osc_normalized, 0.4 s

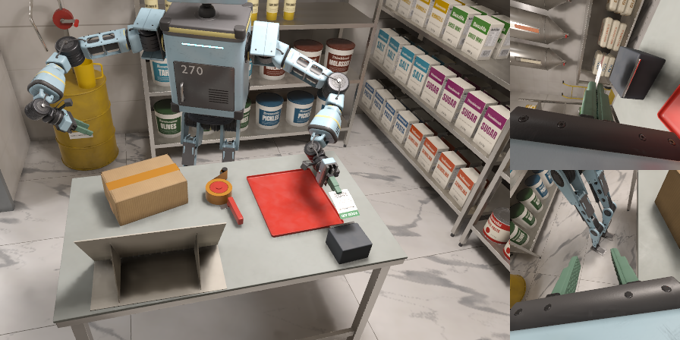R 330 -445 171, -48 60 -65, 78 63 1, 50. L 532 591 174, 88 44 -17, -16 -7 -99, 0. Base. Camera 1684 365 1124, -79 -6 -61, -12 99 6

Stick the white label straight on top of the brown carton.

[0.171, 0.178, 0.030, -0.071, -0.065, -0.001, 0.13, 0.004, -0.270, 0.009, 0.002, 0.017, -0.143, 1.00, 0.000, 0.000, 0.000]
